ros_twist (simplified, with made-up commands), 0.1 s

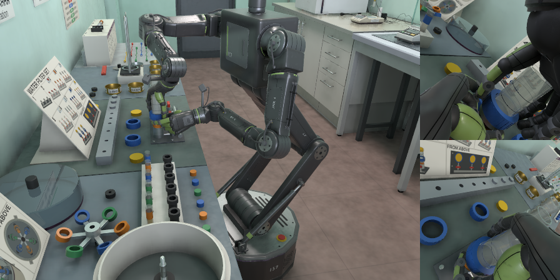R 410 -39 887, 1 -1 -100, 26 -97 1, 68, tips 15 5 124, 21 88 125, 4 88 125, -12 88 121, -27 90 109. L 407 -36 859, 62 -75 -22, -77 -63 0, 29, tips 14 -18 124, 15 -78 125, 6 -45 62, -10 -43 56, -22 -42 51. Base. Camera 747 1131 1409, -38 -80 -47, -90 43 1

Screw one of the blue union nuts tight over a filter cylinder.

right_twist: {linear: {x: 0.000, y: 0.000, z: 0.000}, angular: {x: -0.02, y: 0.03, z: 0.18}}
right_gripper: {position: 0.068}
right_thumb: {thumb_x: 0.000, thumb_y: 0.000, thumb_z: 0.000}
right_index: {index_x: 0.000, index_y: 0.000, index_z: 0.000}
right_middle: {middle_x: 0.000, middle_y: 0.000, middle_z: 0.000}
right_ring: {ring_x: 0.000, ring_y: 0.000, ring_z: 0.000}
right_little: {little_x: 0.000, little_y: 0.000, little_z: 0.000}
left_twist: {linear: {x: 0.000, y: 0.000, z: 0.000}, angular: {x: 0.00, y: 0.00, z: 0.00}}
left_gripper: {position: 0.014}
left_thumb: {thumb_x: 0.000, thumb_y: 0.000, thumb_z: 0.000}
left_index: {index_x: 0.000, index_y: 0.000, index_z: 0.000}
left_middle: {middle_x: 0.000, middle_y: 0.000, middle_z: 0.000}
left_ring: {ring_x: 0.000, ring_y: 0.000, ring_z: 0.000}
left_little: {little_x: 0.000, little_y: 0.000, little_z: 0.000}
cmd_vel: {linear: {x: 0.000, y: 0.000}, angular: {z: 0.00}}
